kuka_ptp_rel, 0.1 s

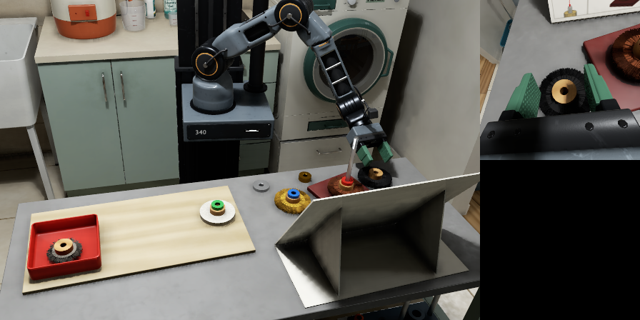R joints -63 46 102 -113 47 -33, 433 452 71, 88 23 -42, 25 -97 1, 60. Torso joints 524. Camera 1489 -114 814, -82 12 -57, 12 99 4

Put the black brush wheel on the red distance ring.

PTP_REL {A1 -0.02, A2 0.20, A3 -0.14, A4 -0.04, A5 0.04, A6 0.08}
